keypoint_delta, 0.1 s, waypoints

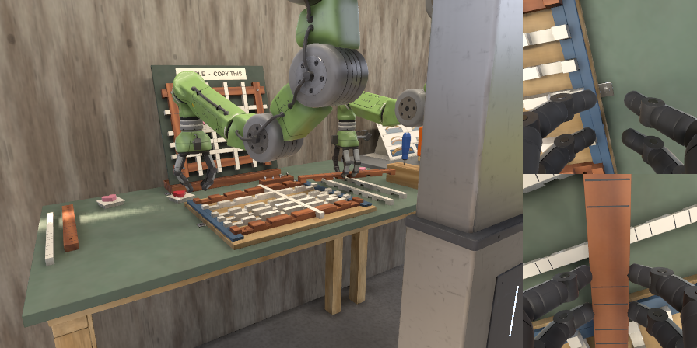R 290 290 1174, 1 100 0, 22 -1 -98, 26, tips 18 -21 146, 18 22 146, -18 21 146, -18 -21 146. L -184 245 895, 1 100 -1, -95 0 -30, 22, tips 18 19 146, 18 -19 146, -18 -20 146, -18 19 146. Base. Camera 1210, -1 24 97, 100 3 0

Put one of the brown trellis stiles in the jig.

R479500487488499478510500522t500514494i500479492m500480492r500520492 L501500499494500501503500503t500500500i500500500m500501500r500500500 B500500500
